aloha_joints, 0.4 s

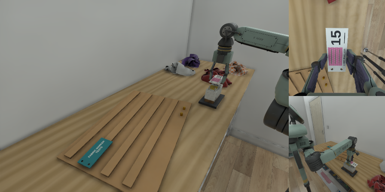R joints 102 102 -77 102 -75 99 88, 543 -364 142, 0 0 -100, -100 -8 0, 55. Torso joints 619. Base. Camera 296 501 479, 59 -64 -49, -73 -68 0
[1.778, 1.783, -1.352, 1.788, -1.312, 1.734, 1.544, 0.46, 0.619, 0.000, 0.000, 0.000]

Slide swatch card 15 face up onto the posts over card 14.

[1.774, 1.776, -1.366, 1.756, -1.329, 1.729, 1.510, 0.40, 0.619, 0.000, 0.000, 0.000]
